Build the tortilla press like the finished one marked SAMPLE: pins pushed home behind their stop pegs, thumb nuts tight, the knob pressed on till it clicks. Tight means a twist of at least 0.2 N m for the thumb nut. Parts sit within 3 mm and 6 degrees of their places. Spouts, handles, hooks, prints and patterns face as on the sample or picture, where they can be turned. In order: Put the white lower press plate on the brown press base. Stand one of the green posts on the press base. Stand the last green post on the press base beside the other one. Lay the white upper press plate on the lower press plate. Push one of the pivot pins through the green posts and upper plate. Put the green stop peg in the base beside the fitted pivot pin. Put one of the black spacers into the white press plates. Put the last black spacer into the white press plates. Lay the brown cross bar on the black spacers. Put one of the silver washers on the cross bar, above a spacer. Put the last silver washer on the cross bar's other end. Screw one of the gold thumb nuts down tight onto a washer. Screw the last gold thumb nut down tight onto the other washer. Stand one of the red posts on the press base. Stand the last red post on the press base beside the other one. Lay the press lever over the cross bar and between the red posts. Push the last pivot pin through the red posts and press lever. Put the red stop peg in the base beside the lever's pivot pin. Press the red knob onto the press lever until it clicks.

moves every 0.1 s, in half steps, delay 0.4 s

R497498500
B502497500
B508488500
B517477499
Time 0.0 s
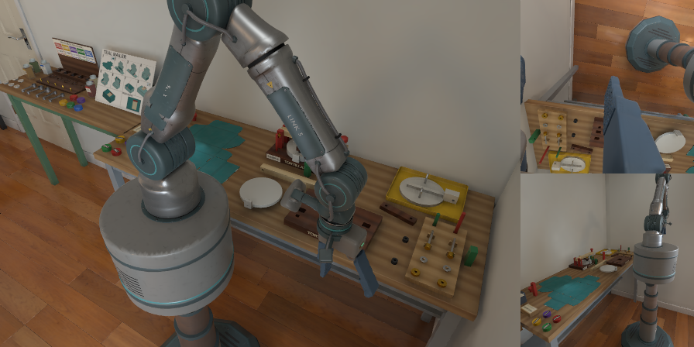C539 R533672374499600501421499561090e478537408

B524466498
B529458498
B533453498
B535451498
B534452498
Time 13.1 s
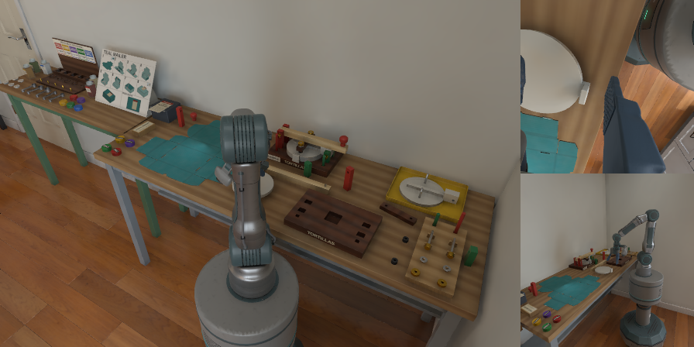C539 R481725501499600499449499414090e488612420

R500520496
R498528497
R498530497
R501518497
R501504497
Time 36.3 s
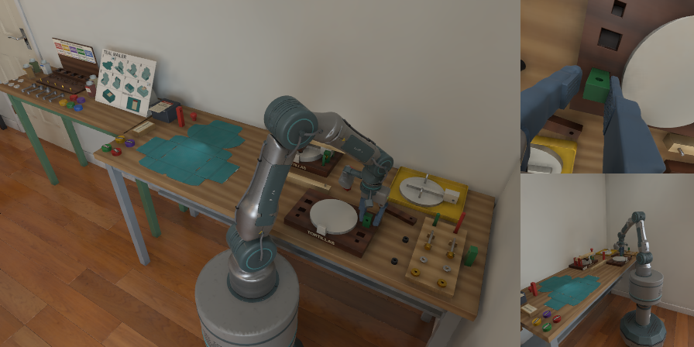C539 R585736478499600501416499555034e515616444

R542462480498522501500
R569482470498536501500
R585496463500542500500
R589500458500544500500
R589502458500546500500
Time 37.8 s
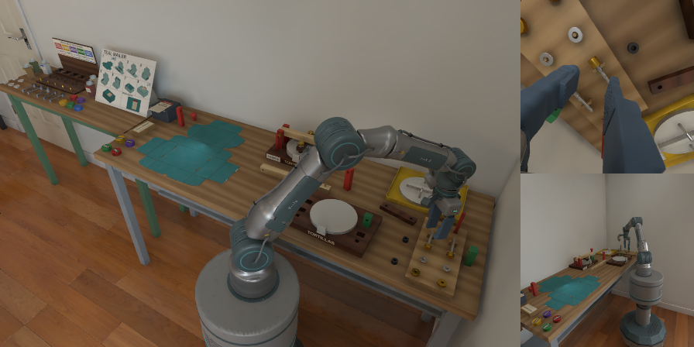C539 R636725455499600501490499600037e545630441

R562504473498532498500
R537514483499520498500
R514514493501510497500
R503506497
hold
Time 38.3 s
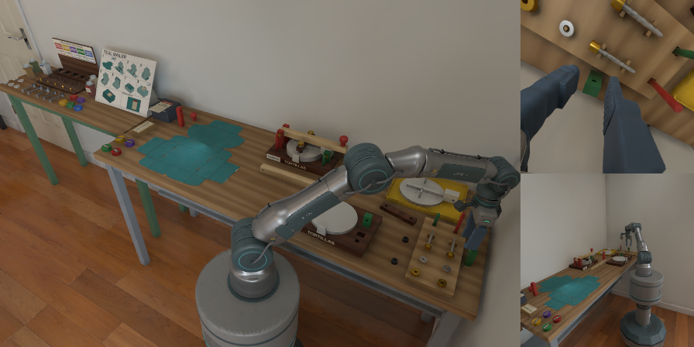C539 R662726444499600500532500595037e568651437

hold
R494508502
R490520502
R492532501
R496538500
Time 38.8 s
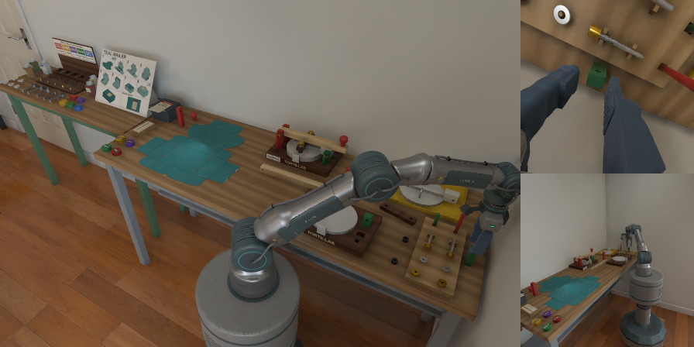C539 R664729443499600501537499593037e570653436

R495534498
R496520495
R496506495
R497500499
hold
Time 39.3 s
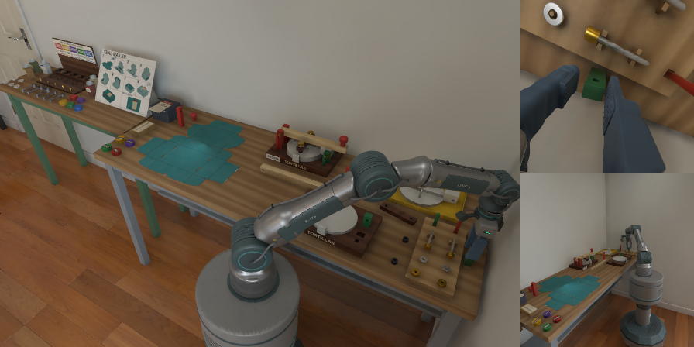C539 R663737444499600501537499593037e570653436

R496496501498500501463
hold
R497496499
hold
hold
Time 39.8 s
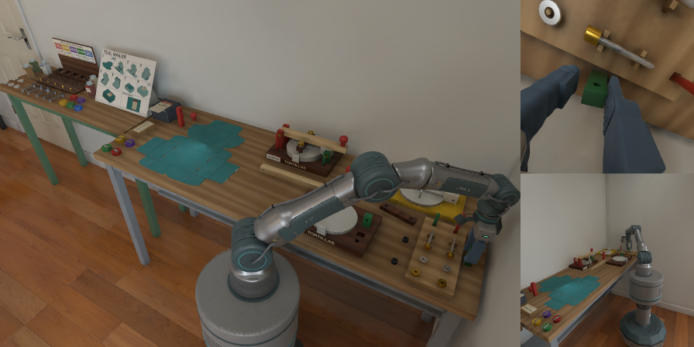C539 R663739443499600501537499593037e570654436

hold
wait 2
R498480501
R496462500
R494450500
R487448501500496500500
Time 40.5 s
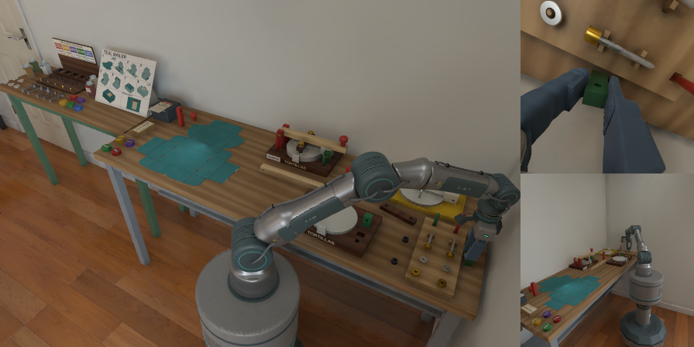C539 R663739443499600500537500593024e570654436

R466448507500486500500
R443450513500476500500
R419462522500464500500
R403480525500456500500
R397492527500454502500
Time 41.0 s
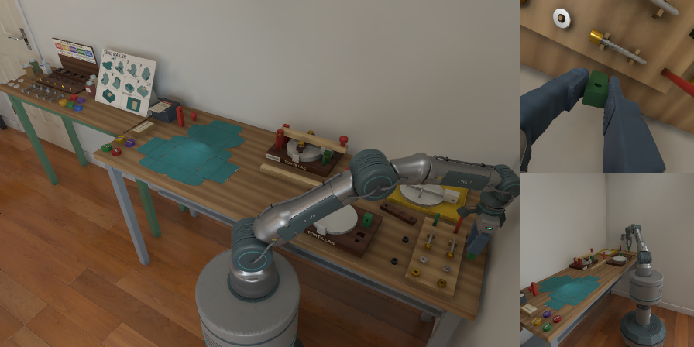C539 R662730443499600500535500594024e568651436

R396498526500454502500
R397500526500454502500
R396498525500454502500
R397498526502454502500
R397500526501454502500
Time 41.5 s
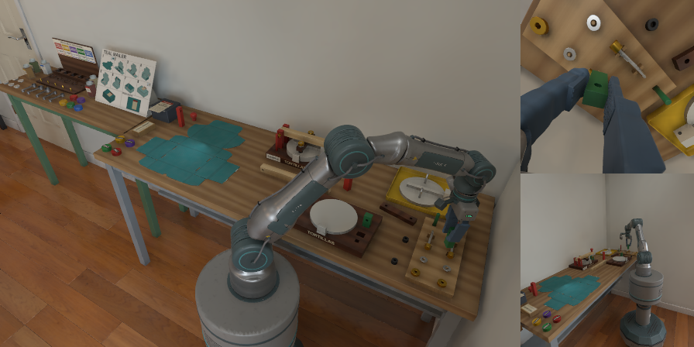C539 R640722449500600500502500600024e549633438

R396500525500454500500
R396500526500454500500
R396500526501454503500
R398504525501454503500
R403506523500458503500
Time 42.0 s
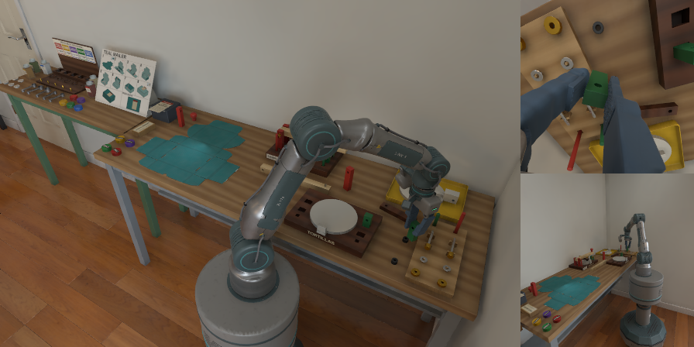C539 R610723456500600500455500589024e523618439

R414508522501462501500
R439518516501474502500
R469524508501486502500
R489516502
R496504501
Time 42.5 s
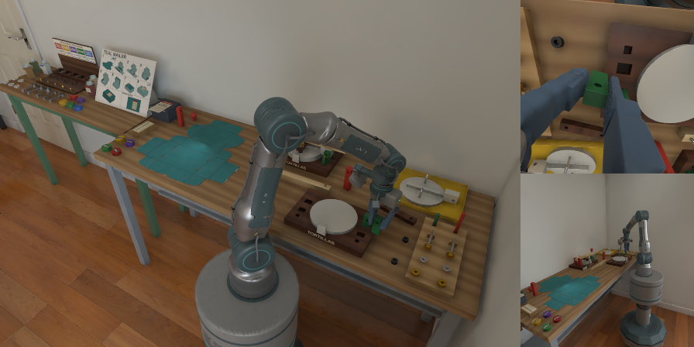C539 R585725463500600500424500566024e506614437

hold
hold
R499502498
R497508499500498500500
R498512501
